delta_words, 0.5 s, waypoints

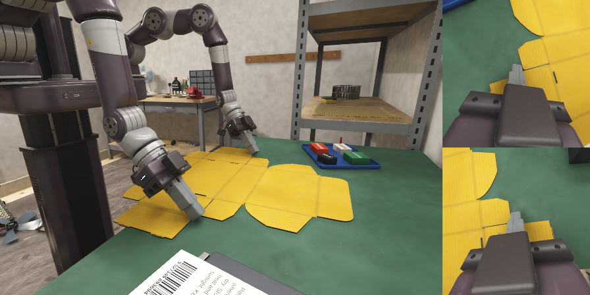R -56 247 390, 62 73 -29, -42 -1 -91, 0. L 105 246 758, 40 74 -54, -75 -7 -66, 0. Base. Camera 1126, -1 29 96, 100 2 0

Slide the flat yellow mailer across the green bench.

R right 1 up 6 away 5 tipaway 1 ccw 1 open 1 L left 16 up 8 away 3 tipleft 1 open 1 B500500500
